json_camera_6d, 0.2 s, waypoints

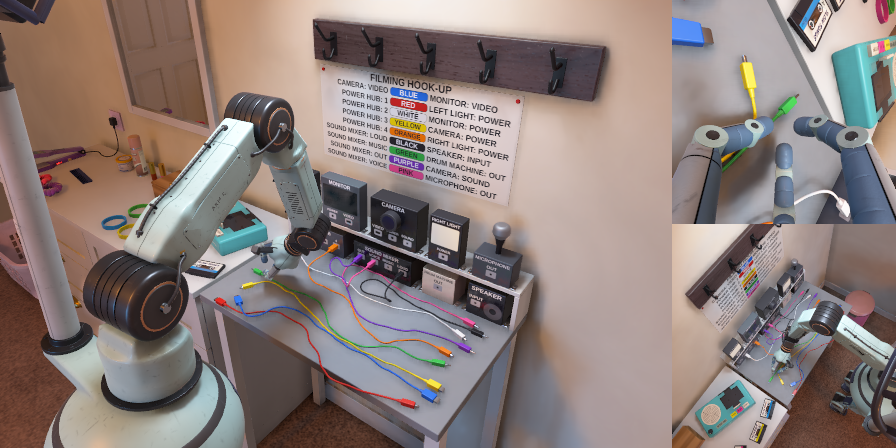R -183 115 1415, -51 39 77, 27 -77 58, 24, tips 0 -20 147, 17 10 146, -17 10 147. Base. Camera 863, -4 -86 -51
{"arm": {"position": [-0.183, 0.115, 1.415], "rotation": [-0.818, -0.501, -0.285, 0.271, -0.770, 0.577], "gripper": 0.024, "thumb": [0.000, -0.020, 0.147], "index": [0.017, 0.010, 0.146], "middle": [-0.017, 0.010, 0.147]}, "base": [0.000, 0.000, 0.000]}

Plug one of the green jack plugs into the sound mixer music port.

{"arm": {"position": [-0.218, 0.119, 1.451], "rotation": [-0.817, -0.501, -0.284, 0.272, -0.770, 0.577], "gripper": 0.023, "thumb": [0.000, -0.020, 0.146], "index": [0.016, 0.009, 0.146], "middle": [-0.017, 0.010, 0.147]}, "base": [0.000, 0.000, 0.000]}
